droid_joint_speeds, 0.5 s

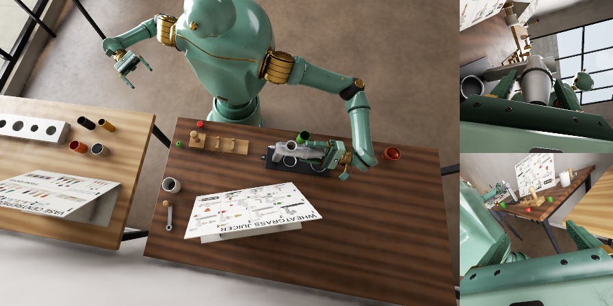R joints -35 37 59 121 -75 105 -96, 280 -365 97, 37 91 -18, 89 -41 -21, 110. L joints 140 114 -125 90 -156 -115 -169, 346 459 160, 27 -96 0, -43 -12 90, 73. Torso joints 221. Base. Camera 668 334 949, -24 -17 -96, -42 91 -5

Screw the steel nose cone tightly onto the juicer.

[0.00, 0.00, 0.00, 0.00, 0.00, 0.00, 0.00, 0.00, -0.66, -0.14, 0.31, 0.00, 0.22, 0.10, 1.68, 0.34, -0.001, 0.000, 0.000, 0.000]
